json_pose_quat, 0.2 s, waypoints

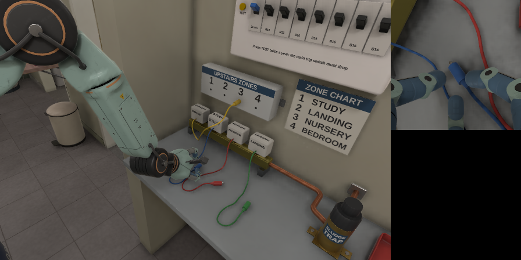R 588 -196 36, 77 3 -64, -64 -3 -77, 24, tips 0 -20 146, 18 10 145, -17 10 145. Camera 118 -540 584, 67 48 -56, 60 -80 3
{"arm": {"position": [0.588, -0.196, 0.036], "rotation": [0.305, -0.654, 0.625, -0.298], "gripper": 0.024, "thumb": [0.000, -0.020, 0.146], "index": [0.018, 0.010, 0.145], "middle": [-0.017, 0.010, 0.145]}}

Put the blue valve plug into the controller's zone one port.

{"arm": {"position": [0.605, -0.194, 0.025], "rotation": [0.300, -0.643, 0.636, -0.304], "gripper": 0.026, "thumb": [0.000, -0.022, 0.146], "index": [0.019, 0.011, 0.146], "middle": [-0.019, 0.011, 0.146]}}
